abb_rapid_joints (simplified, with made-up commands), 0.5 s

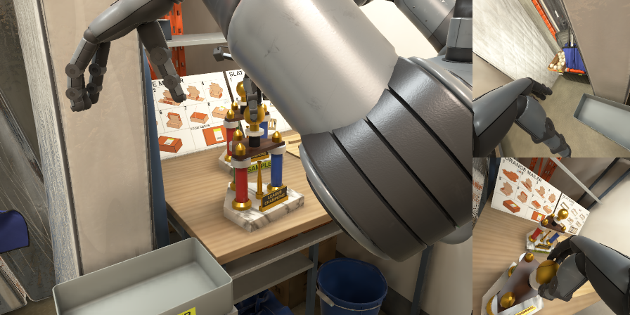R joints 131 36 -100 111 101 -89 136, 492 41 268, 0 0 -100, 73 -69 0, 48, tips 17 13 124, 26 78 124, 6 78 124, -13 42 57. L joints 100 147 -60 124 -84 100 -132, 292 442 407, 0 -1 -100, -64 -77 1, 96, tips 17 13 122, 29 -106 123, 6 -107 125, -18 -107 121. Torso joints 603. Base. Camera -162 645 509, 71 -59 -38, -65 -76 -3
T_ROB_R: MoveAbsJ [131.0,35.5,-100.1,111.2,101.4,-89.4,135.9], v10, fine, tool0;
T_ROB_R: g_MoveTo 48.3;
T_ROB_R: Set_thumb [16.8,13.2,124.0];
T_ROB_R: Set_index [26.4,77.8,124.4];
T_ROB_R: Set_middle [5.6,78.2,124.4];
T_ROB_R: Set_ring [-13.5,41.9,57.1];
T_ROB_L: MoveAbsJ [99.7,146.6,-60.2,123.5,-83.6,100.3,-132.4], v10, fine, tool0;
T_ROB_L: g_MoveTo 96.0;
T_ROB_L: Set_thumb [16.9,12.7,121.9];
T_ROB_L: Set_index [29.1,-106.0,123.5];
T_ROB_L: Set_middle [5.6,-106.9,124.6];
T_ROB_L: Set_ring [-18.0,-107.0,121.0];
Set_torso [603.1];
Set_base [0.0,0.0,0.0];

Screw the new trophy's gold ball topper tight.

T_ROB_R: MoveAbsJ [131.5,32.0,-100.3,106.5,106.4,-93.4,142.1], v40, fine, tool0;
T_ROB_R: g_MoveTo 33.7;
T_ROB_R: Set_thumb [17.0,21.0,122.9];
T_ROB_R: Set_index [25.6,73.3,123.9];
T_ROB_R: Set_middle [5.6,75.0,123.8];
T_ROB_R: Set_ring [-13.2,41.2,57.6];
T_ROB_L: MoveAbsJ [99.7,146.6,-60.1,123.4,-83.5,100.4,-132.4], v10, fine, tool0;
